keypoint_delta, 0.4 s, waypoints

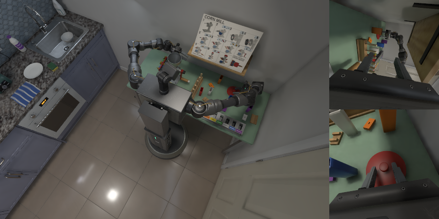R 606 1455 780, -62 71 34, 48 0 88, 43. L 142 1279 1045, 84 25 -49, 17 -96 -20, 59. Base. Camera 1489, -4 92 38, 100 5 0

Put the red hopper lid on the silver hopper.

R494507503500500500500500500 L500500500 B500500500
